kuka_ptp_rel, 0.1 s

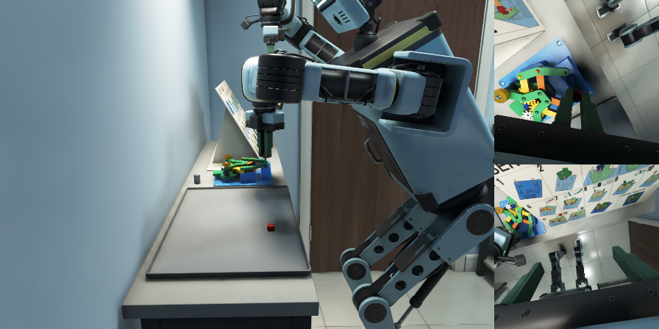R joints 159 40 -88 107 -53 105 -107, 398 -170 1146, 0 0 -100, 0 -100 0, 110. L joints 130 26 -95 115 97 -86 -44, 419 65 905, 0 1 -100, -73 68 1, 13. Torso joints 355. Base. Camera 406 1185 1181, 6 -96 -27, -100 -5 -3

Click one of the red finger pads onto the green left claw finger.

L: PTP_REL {A1 -0.21, A2 -0.04, A3 -0.14, A4 0.00, A5 -0.26, A6 0.15, A7 0.31}
L: GRIP(0.4)
